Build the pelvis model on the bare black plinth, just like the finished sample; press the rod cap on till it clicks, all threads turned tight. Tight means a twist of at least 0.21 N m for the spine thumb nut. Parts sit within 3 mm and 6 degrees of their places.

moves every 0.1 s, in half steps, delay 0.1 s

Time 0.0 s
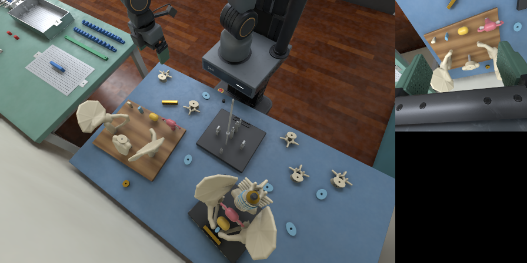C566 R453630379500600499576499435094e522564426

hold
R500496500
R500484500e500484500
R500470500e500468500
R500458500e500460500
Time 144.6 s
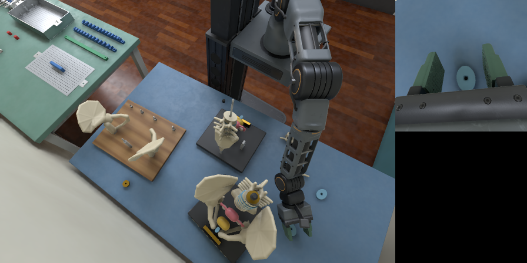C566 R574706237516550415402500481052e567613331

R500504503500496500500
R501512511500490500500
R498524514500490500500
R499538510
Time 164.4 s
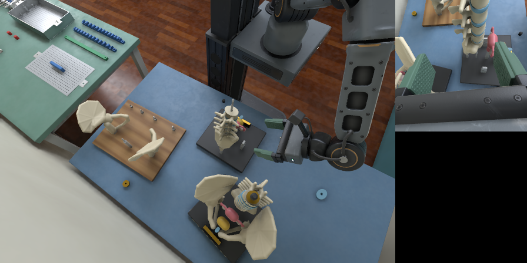C566 R539643302419547535538496592086e573562349

R590588446501462499500
R589588448500462500500
R592590448500460500500
R593590449500460497500
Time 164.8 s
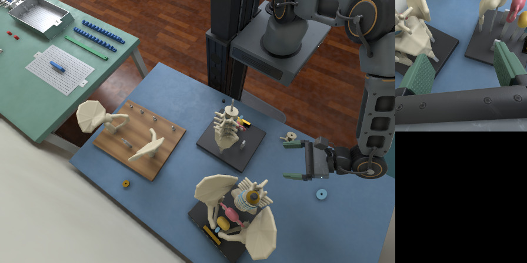C566 R559662290412546512511495599086e586575342

R593590452498458496500
R595592453497456497500
R596592455497456497500
R599592454497454497500
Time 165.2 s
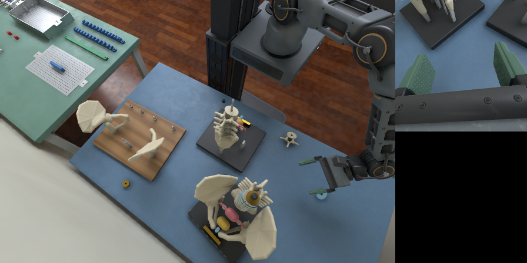C566 R583684279414548481476496597086e602596339

R595588456497454495500
R593584462497456495500
R579568468497462495500
R557550478497472497500
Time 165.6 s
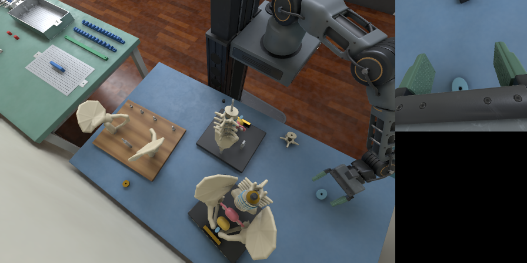C566 R600700272424549457450498587086e609609340

R533530487497482497500
R514514494
hold
hold
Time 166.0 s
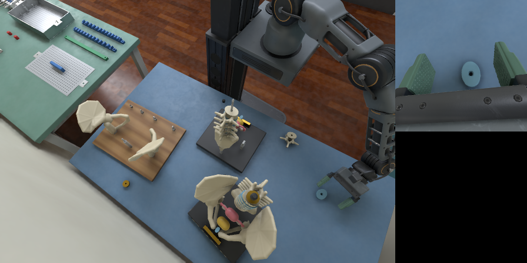C566 R607706269430550449441500581086e612617342

hold
hold
R498510506500496500465
R494522510501494499500
R495534509
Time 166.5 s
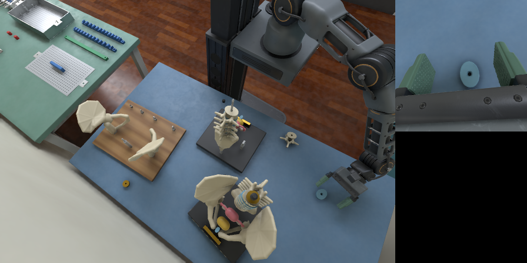C566 R606707270431550448440500580086e612616342

R496542504
R499538501
R500526500
hold
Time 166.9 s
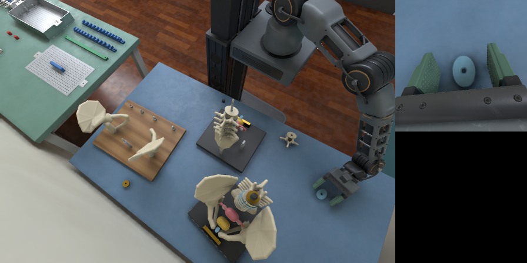C566 R606715271432550447439500579064e611623342

R501504501
hold
R500500500
R499498499500500500460
R500500500500500500460
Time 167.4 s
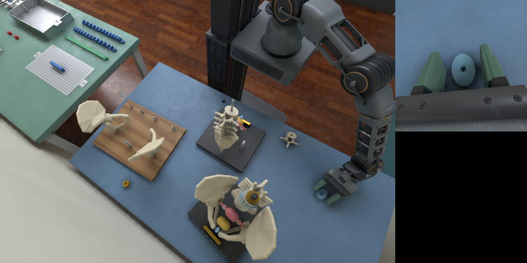C566 R606716271432551447439500579051e611624343

R500500500500500500460
R500500500500500500460
R500500500500500500464
hold
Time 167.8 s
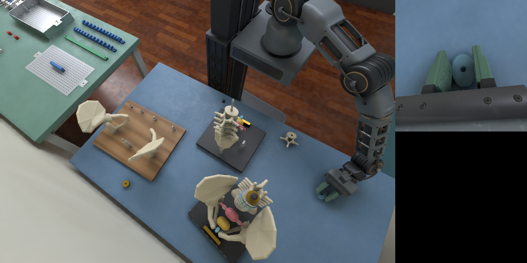C566 R606716271432551447439500579032e611624343

R500496500
R500478500
R497454500499502501500
R481428507500510503500
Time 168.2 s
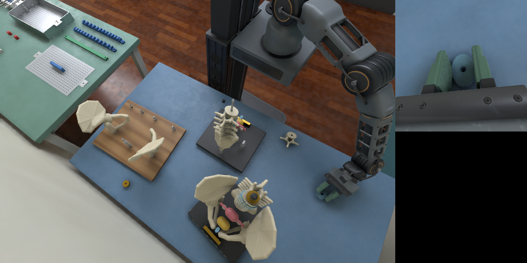C566 R606712271432550447439500579032e612619342

R463410515500518503500
R436400526503532503500
R416400538503542503500
R408402544503546503500
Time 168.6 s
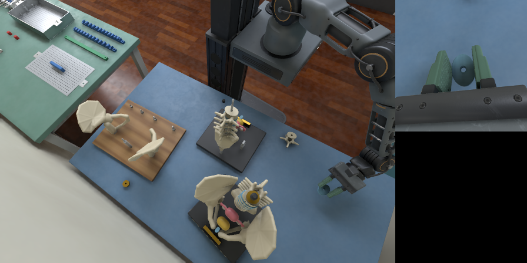C566 R598696274425549457450499587032e609604341

R406400545502546504500
R408402547503544505500
R409404548503542503500
R410402551501542501500
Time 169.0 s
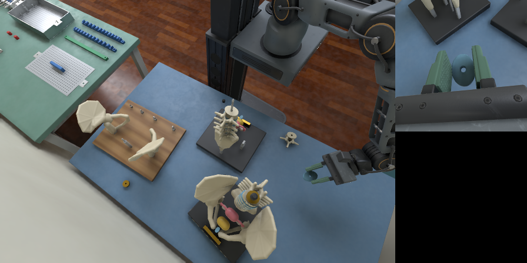C566 R578674284414548484480497598032e599585341

R411404552501540501500
R411404552501540501500
R413406553501540501500
R414404555501538501500
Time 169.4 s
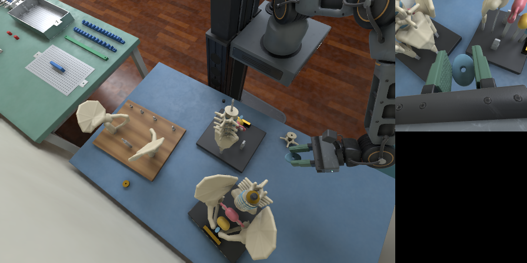C566 R559653295413548510510496599032e587568346

R416404556499538501500
R417406557497536500500
R418406556497534500500
R421410556497534500500
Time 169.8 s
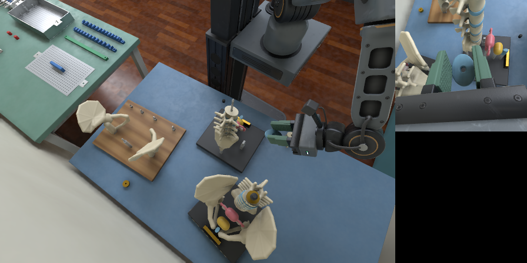C566 R540633306419548533536497593032e575555356

R429418552497530500500
R447436541497522500500
R466458529497514500500
R484480512499508501500
